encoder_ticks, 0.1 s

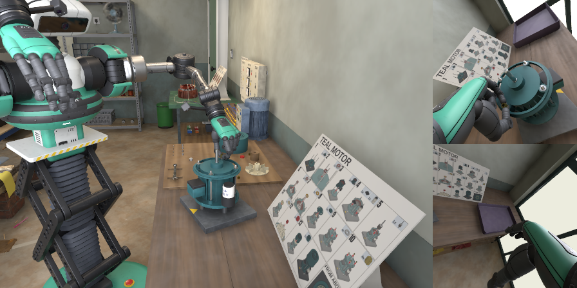R joints 109 61 -70 114 -99 95 -129, 461 -212 424, 0 0 -100, 100 0 0, 96, tips 15 -12 123, 21 106 124, 4 106 125, -13 107 122, -28 104 102. L joints 100 69 -108 107 72 -40 27, 532 253 158, 5 -4 -100, -94 35 -6, 3, tips 18 -34 106, 19 -58 107, 6 -45 63, -10 -43 56, -22 -42 51. Torso joints 307. Base. Camera 1041 -469 539, -56 75 -35, 80 60 0
3287,2737,1254,3340,919,3130,578,96,15,-12,123,21,106,124,4,106,125,-13,107,122,-28,104,102,3189,2838,820,3271,2872,1598,2352,3,18,-34,106,19,-58,107,6,-45,63,-10,-43,56,-22,-42,51,307,0,0,2048

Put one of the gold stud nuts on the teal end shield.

3287,2737,1254,3340,919,3131,578,96,15,-12,123,21,106,124,4,106,125,-13,107,122,-28,104,102,3189,2838,820,3271,2872,1598,2352,7,18,-31,106,19,-60,107,6,-44,63,-11,-43,56,-22,-42,51,307,0,0,2048
